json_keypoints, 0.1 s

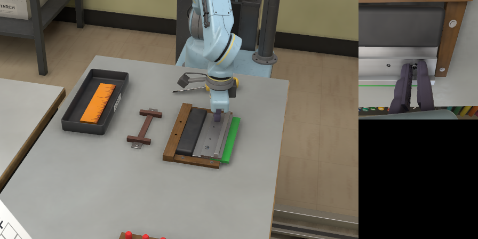R 522 104 32, 0 0 -100, -98 -21 0, 9. Camera 1795 258 903, -80 -16 -57, -21 98 3
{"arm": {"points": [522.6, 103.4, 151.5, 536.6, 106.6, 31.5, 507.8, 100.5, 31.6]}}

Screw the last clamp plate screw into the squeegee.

{"arm": {"points": [522.0, 105.1, 151.5, 535.6, 101.8, 31.5, 508.1, 109.1, 31.6]}}
